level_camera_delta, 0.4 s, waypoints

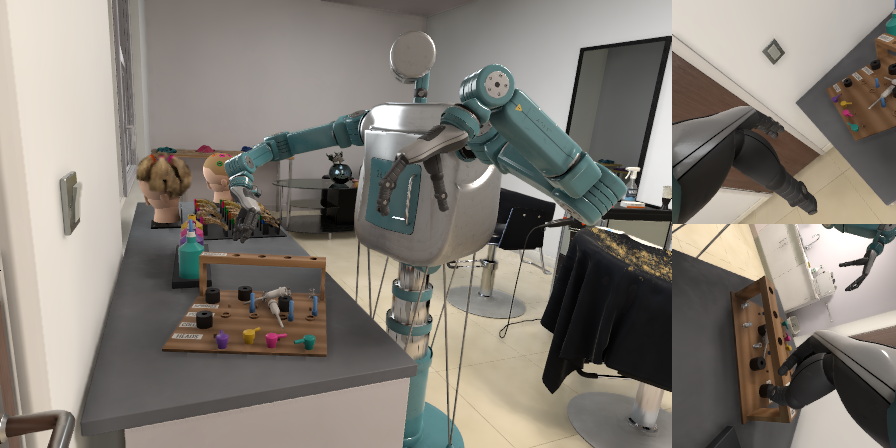R -242 333 1150, -25 92 -31, 63 -9 -77, 11, tips 15 28 125, 16 65 125, 6 43 74. L 139 138 723, 0 100 0, 93 0 36, 96, tips 15 12 123, 21 -106 124, 4 -106 125. Base. Camera 476, 1 24 97, 100 -6 0

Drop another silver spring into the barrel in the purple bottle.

R562529494484454513499t500501500i499500500m500500500 L500500500
